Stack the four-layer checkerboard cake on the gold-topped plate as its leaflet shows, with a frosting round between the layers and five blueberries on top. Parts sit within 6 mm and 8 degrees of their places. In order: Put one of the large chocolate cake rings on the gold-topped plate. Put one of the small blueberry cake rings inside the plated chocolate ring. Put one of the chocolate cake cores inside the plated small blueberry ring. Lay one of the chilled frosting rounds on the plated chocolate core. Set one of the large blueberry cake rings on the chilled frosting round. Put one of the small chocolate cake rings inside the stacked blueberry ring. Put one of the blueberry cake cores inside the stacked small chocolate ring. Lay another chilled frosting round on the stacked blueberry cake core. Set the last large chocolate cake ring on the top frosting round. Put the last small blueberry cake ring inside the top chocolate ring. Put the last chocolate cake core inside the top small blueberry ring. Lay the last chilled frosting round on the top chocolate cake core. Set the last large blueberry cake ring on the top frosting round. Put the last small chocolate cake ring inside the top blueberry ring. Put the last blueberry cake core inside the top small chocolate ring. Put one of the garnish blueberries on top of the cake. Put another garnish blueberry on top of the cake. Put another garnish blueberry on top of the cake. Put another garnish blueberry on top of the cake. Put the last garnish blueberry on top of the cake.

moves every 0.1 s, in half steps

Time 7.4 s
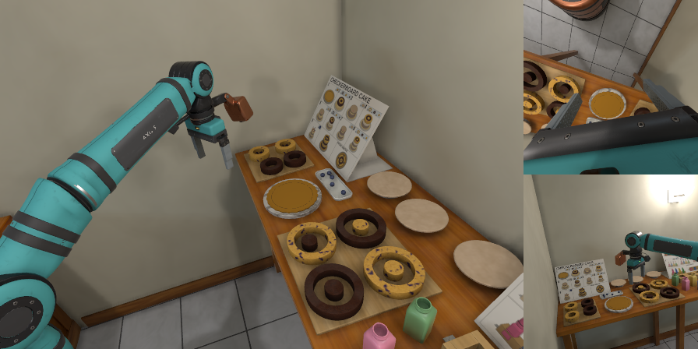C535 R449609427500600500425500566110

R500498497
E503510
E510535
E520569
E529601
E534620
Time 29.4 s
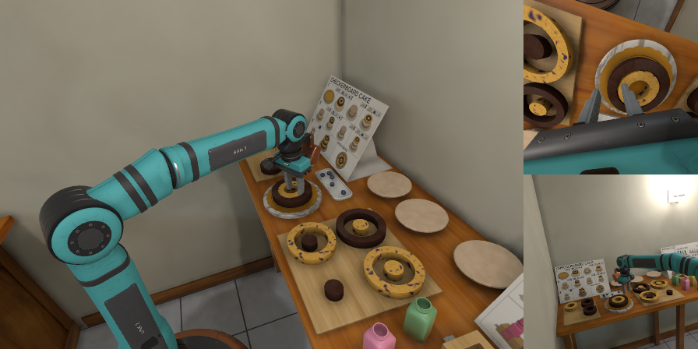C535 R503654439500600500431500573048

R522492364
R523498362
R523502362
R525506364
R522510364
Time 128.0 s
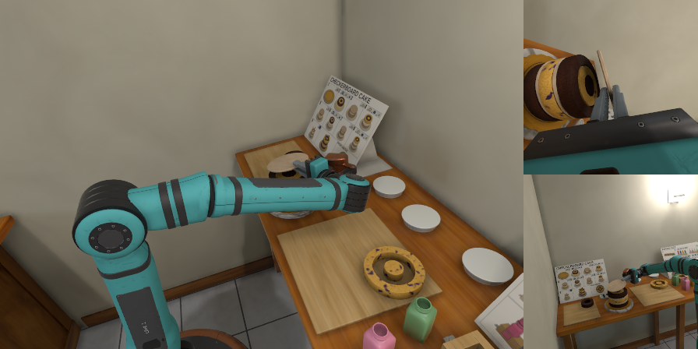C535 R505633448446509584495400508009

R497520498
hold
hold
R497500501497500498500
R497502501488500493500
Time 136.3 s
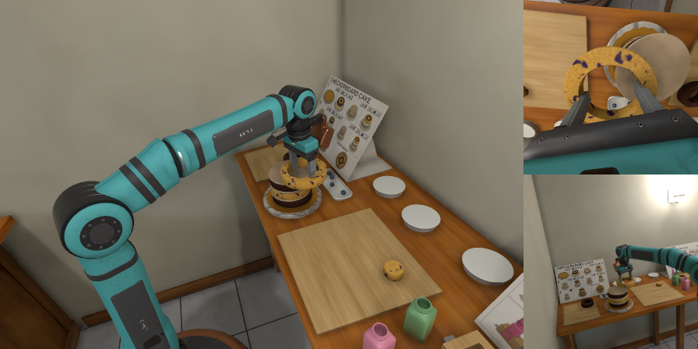C535 R509638443501600499447501585076

R439506594
R452510572
R467510548
R482506524
hold
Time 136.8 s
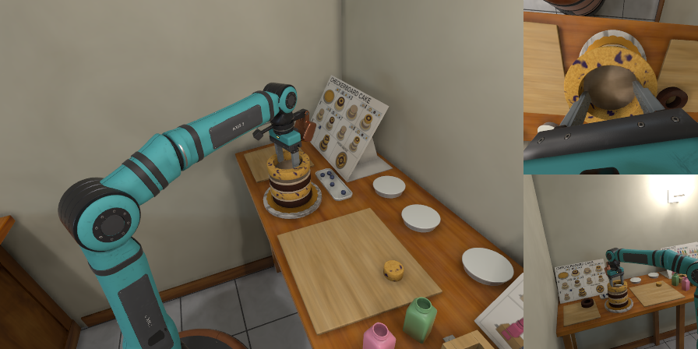C535 R499640458501600499447501585076

hold
R498498499
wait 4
R501496498
hold
hold
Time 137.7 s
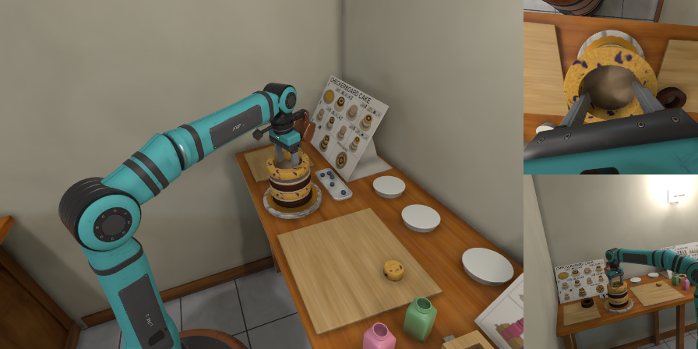C535 R499640458500600500447501585076

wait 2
R498504499
R498510499502500501500
R498516499
R499514497
R498510499
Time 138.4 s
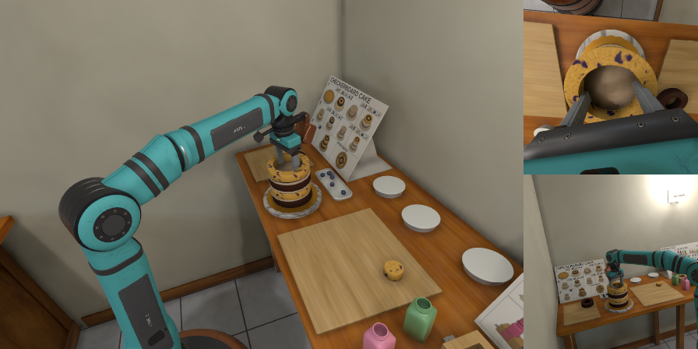C535 R499642458500600500447500585076

hold
hold
hold
R499496497500500500490
R499498497500500500490
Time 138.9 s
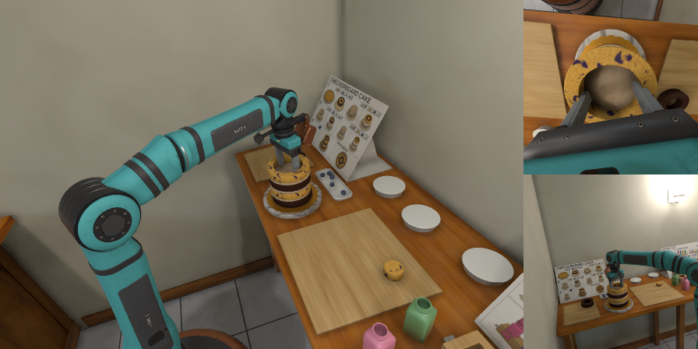C535 R499643458500600500447500585066

hold
hold
hold
hold
R497476498500500500503
R497456501
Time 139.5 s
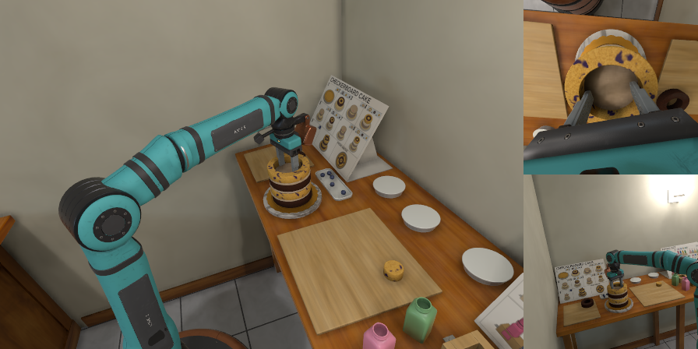C535 R499643458500600500447500585069

R501444522
R505448548
R511460585
R515470611500500500460
R516486628500498500460
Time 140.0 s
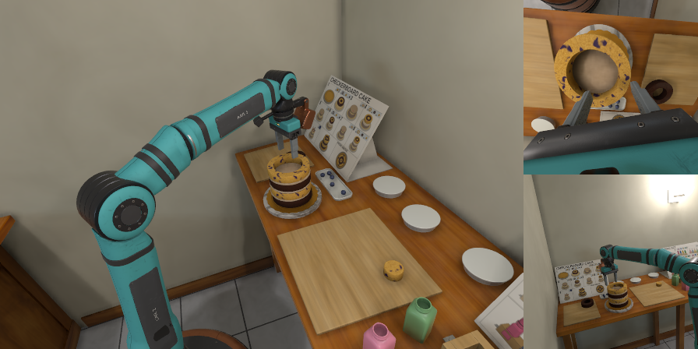C535 R501633470500600500447500585066

R516500633500500500460
R514512625500500500470
R513522613
R512530600
R512538590
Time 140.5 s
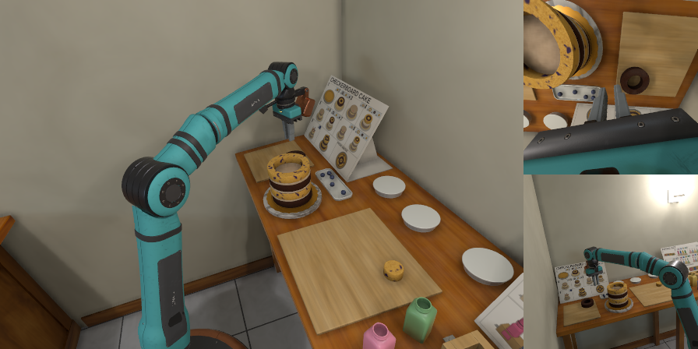C535 R504636496500600499446501584014

R508546581
R509556572
R508564562
R507572552
R505582541
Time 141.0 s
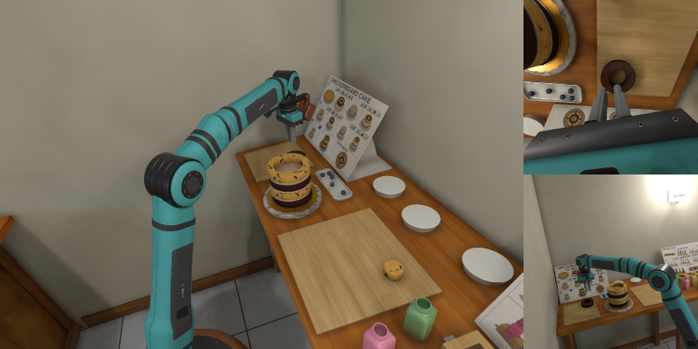C535 R506648512500600499446500584014

R503586528
R502574515
R500552507
R499524502
R498508499
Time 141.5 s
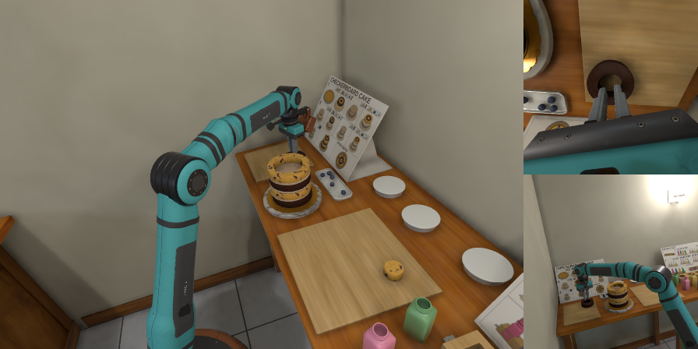C535 R507663517500600500446500584014

hold
hold
hold
R502510497
R504524498
R504538498
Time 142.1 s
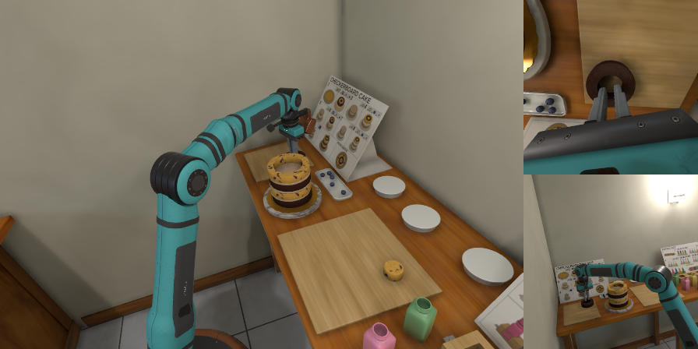C535 R507665516500600500446500584014

R501540498
R499534497
R499524497
R501512498
R499504497502500501516
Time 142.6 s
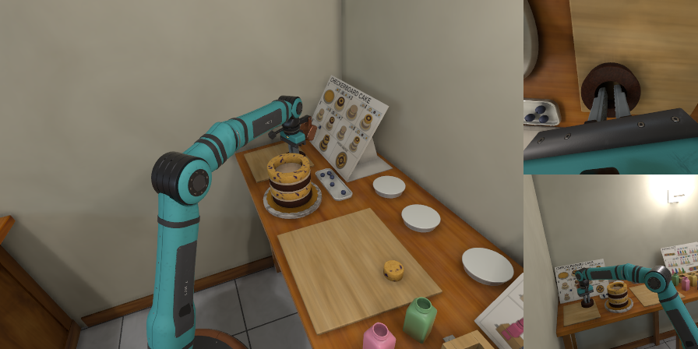C535 R507672516500600500446500584014

hold
R499498497
hold
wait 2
R499474497
R496448495
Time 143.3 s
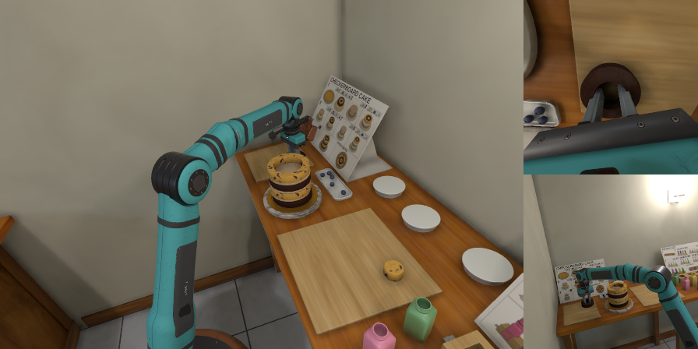C535 R507673516500600500446500584026

R496410488
R495386478
R495374464
R494376449498500499500
R491386433
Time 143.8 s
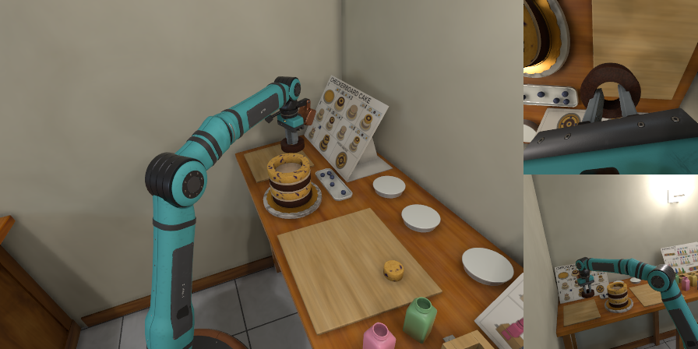C535 R507650511500600500446499584026

R489400420
R486418410
R485434403
R486450392
R483460381
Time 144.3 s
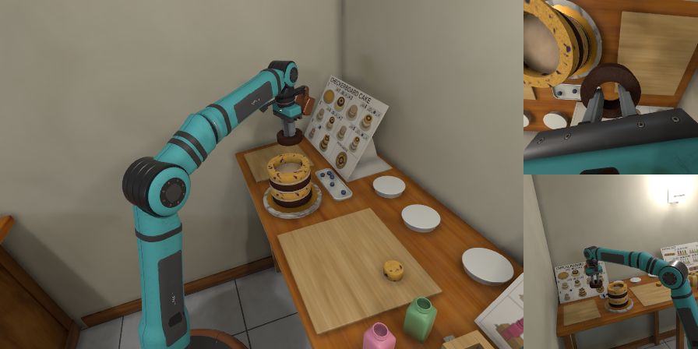C535 R504633492500600500446500584026

R481472372
R482484368
R482500375
R484512386
R486518413
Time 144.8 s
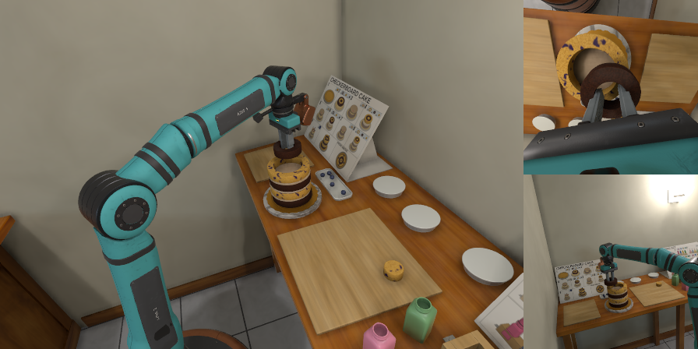C535 R500631466500600500447500584026

R491518440
R494510468
hold
hold
R498498499
hold
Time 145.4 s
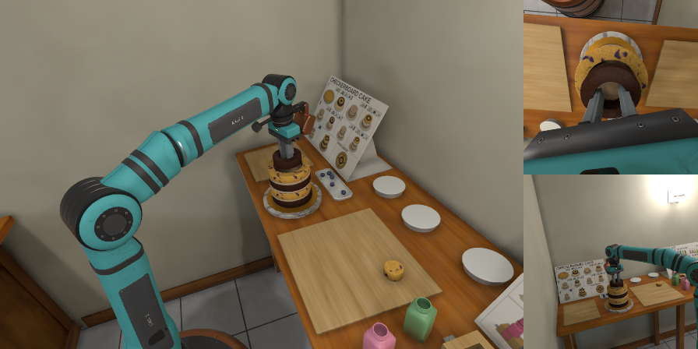C535 R499634458500600500446500584026

R498500499
R498506499
R497516501
R497526501
R498530499
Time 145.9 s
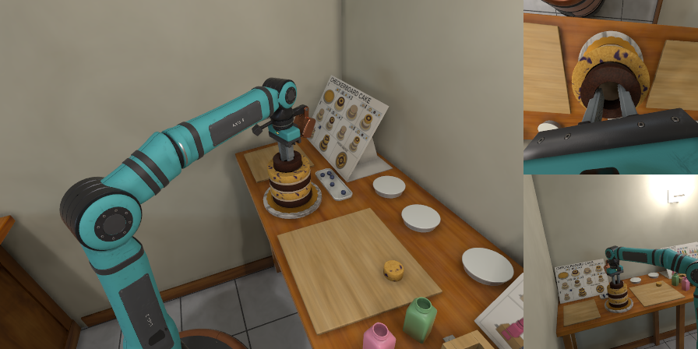C535 R499637458500600500446500584026

R498530499
R498530499
R498524499
R500518500
hold
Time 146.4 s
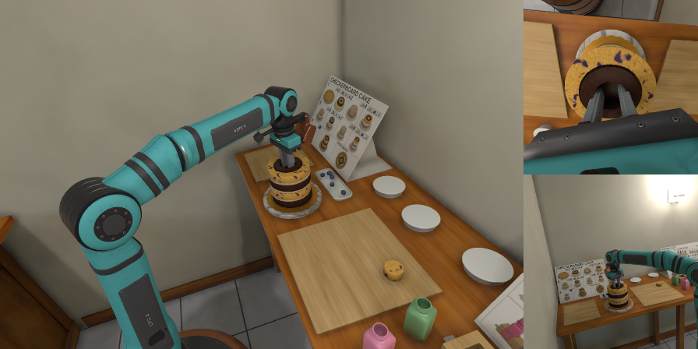C535 R499643458500600500446500584026

hold
hold
R498498496501500498490
hold
hold
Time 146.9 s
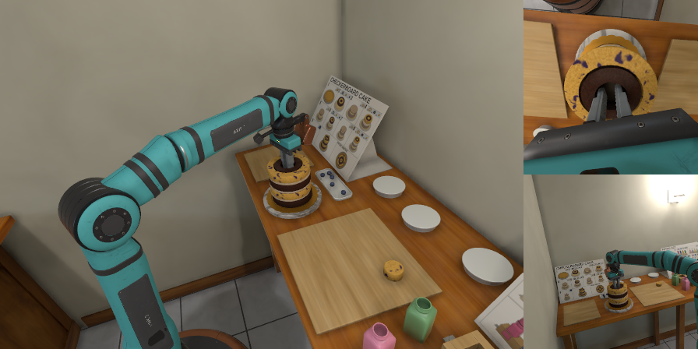C535 R499643458501600500446500584016

hold
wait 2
R498476499
R500454496
R507436481
R521436463
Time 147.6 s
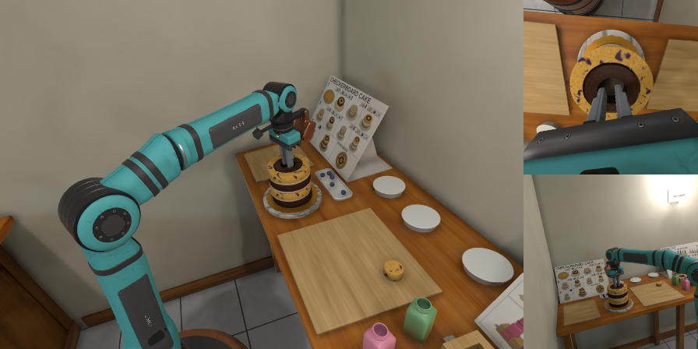C535 R499639458501600500446500584016

R540452433
R558474409500500500538
R567496391
R570510386
R570520386
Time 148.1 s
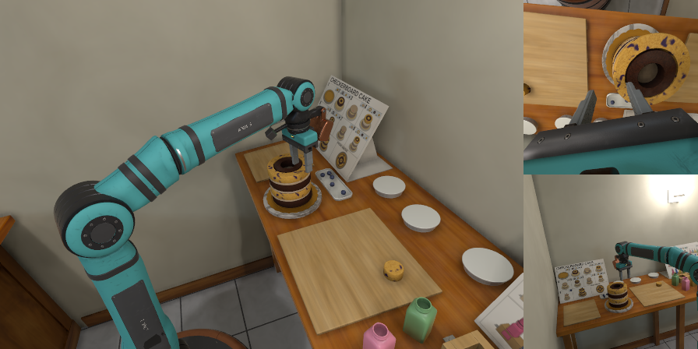C535 R511633439500600501446500584054

R573526385
R572532387
R572534387
R571536388
R569540387497500501500
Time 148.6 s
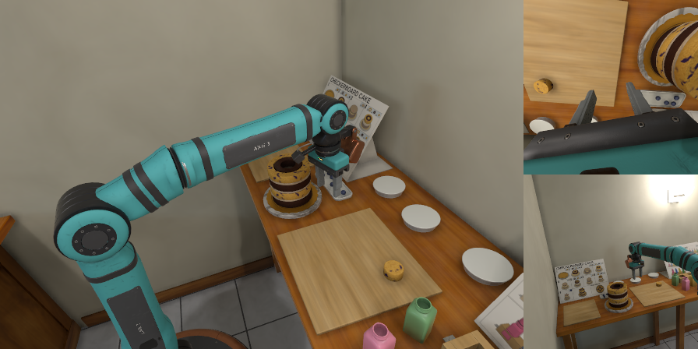C535 R527639415500600501446499584054

R568542389
R570544390
R568546392
R568550392
R566554392
